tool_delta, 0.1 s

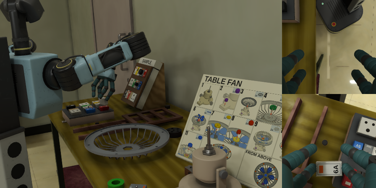R -209 351 1483, -34 88 -33, -69 1 73, 36, tips 19 -26 131, 19 26 131, -19 28 131, -19 -28 131. L -564 331 1667, 10 97 -24, -91 0 -41, 78, tips 19 47 131, 19 -47 131, -19 -47 131, -19 47 131. Base. Camera 481, -1 23 97, 100 6 0

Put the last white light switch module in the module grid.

R520565511525501452501t500500500i500500500m500487497r500513497 L500500500500500500501t500500500i500500500m500500500r500499500 B500500500
